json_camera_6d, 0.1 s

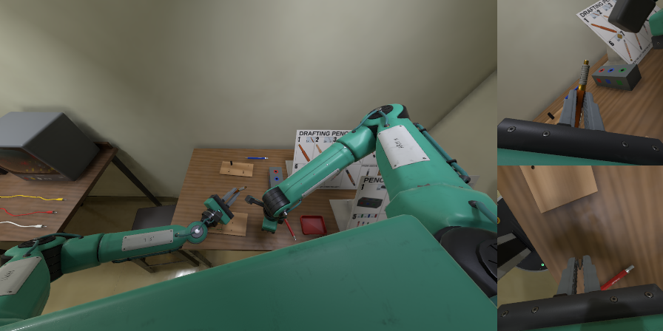R 78 241 677, -4 62 78, 26 -75 61, 10. L -55 111 682, 59 -57 57, 58 79 20, 12. Camera 745, 0 -62 -78
{"right": {"position": [0.078, 0.241, 0.677], "rotation": [-0.965, -0.229, 0.129, 0.260, -0.751, 0.607], "gripper": 0.010}, "left": {"position": [-0.055, 0.111, 0.682], "rotation": [0.563, -0.212, -0.799, 0.579, 0.791, 0.198], "gripper": 0.012}}

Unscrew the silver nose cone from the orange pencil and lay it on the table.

{"right": {"position": [0.080, 0.259, 0.698], "rotation": [-0.953, -0.243, 0.180, 0.302, -0.744, 0.595], "gripper": 0.000}, "left": {"position": [-0.055, 0.111, 0.681], "rotation": [0.563, -0.211, -0.799, 0.578, 0.791, 0.198], "gripper": 0.000}}
